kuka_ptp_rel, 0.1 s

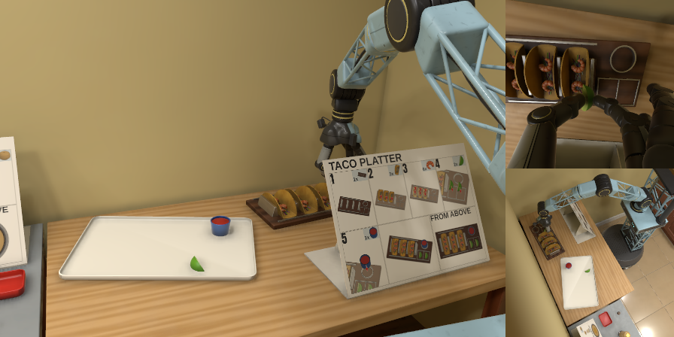R joints -2 52 -14 70 13 56 66, 904 -76 963, 5 -1 -100, 19 -98 2, 11, tips 0 -19 176, 30 105 171, 0 15 178, -30 106 171. Torso joints 529. Camera -207 509 1461, 89 -26 -37, -27 -96 4

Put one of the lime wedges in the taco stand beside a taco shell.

PTP_REL {A1 0.61, A2 0.44, A3 0.00, A4 -0.40, A5 0.05, A6 -0.03, A7 -0.56}
GRIP(0.0)
SET_middle({middle_x 0.0, middle_y -1.1, middle_z -0.8})
